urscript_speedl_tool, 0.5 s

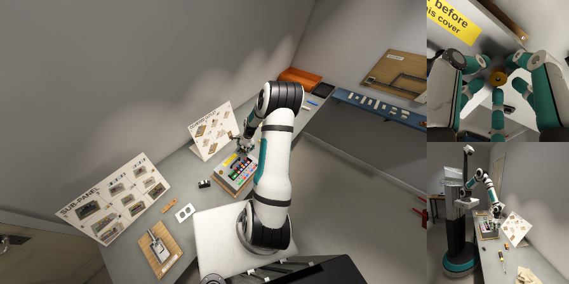R 213 804 589, 0 100 0, 87 0 49, 43, tips 0 -30 147, 28 -9 147, 17 24 147, -17 24 147, -28 -9 147. Base. Camera 921, 0 77 64, 100 0 0

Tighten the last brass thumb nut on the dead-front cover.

speedl(in_tool([0.000, -0.001, 0.001, 0.00, 0.00, -1.93]), a=5)
rq_move(186)
set_thumb([0.000, 0.000, 0.000])
set_index([0.000, 0.000, 0.000])
set_middle([0.000, 0.000, 0.000])
set_ring([0.000, 0.000, 0.000])
set_little([0.000, 0.000, 0.000])
set_base([0.000, 0.000, 0.000])
